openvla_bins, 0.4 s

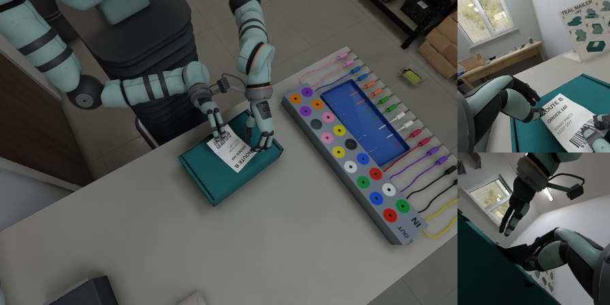R -25 -43 651, 29 95 15, 15 11 -98, 0, tips 13 35 103, 21 40 103, 3 45 106. L 57 -21 627, -28 64 71, -58 -70 41, 14, tips 12 -26 104, 18 -53 105, 4 -53 105. Base. Camera 697, 0 -34 -94

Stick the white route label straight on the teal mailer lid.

130 125 123 128 132 140 0 128 128 128 128 128 128 128 128 128 128 128 128 128 128 128 44 128 128 128 128 128 128 128 128 128 128 128 128
